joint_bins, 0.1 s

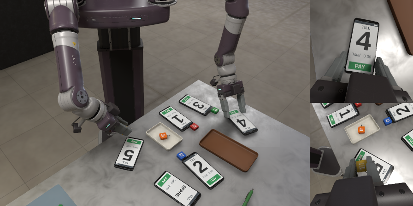R joints -6 89 -7 54 -136 -62 50, 551 -4 954, -19 59 -78, 95 31 0, 25. L joints 41 74 13 97 -24 -39 -3, 435 442 873, 56 16 -81, 27 -96 0, 67. Torso joints 888. Camera 1180 5 1592, -76 11 -65, 13 99 1

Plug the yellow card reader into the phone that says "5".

128 128 128 128 128 128 128 38 128 128 128 128 128 128 128 224 128
